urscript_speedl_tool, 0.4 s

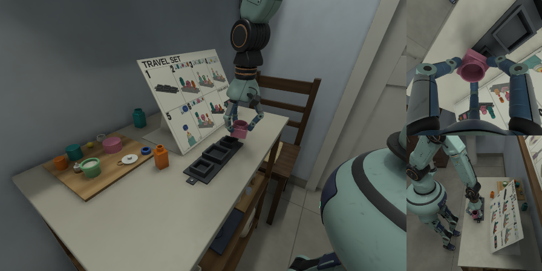R 118 266 525, 0 100 1, -93 0 36, 52, tips 0 -34 146, 30 16 146, -29 17 146. Base. Camera 1144, 1 50 86, 100 -1 0

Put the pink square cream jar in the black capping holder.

speedl(in_tool([0.180, 0.095, 0.006, 0.00, 0.00, 0.50]), a=5)
rq_move(188)
set_thumb([0.000, 0.000, 0.000])
set_index([0.000, 0.000, 0.000])
set_middle([0.000, 0.000, 0.000])
set_base([0.000, 0.000, 0.000])
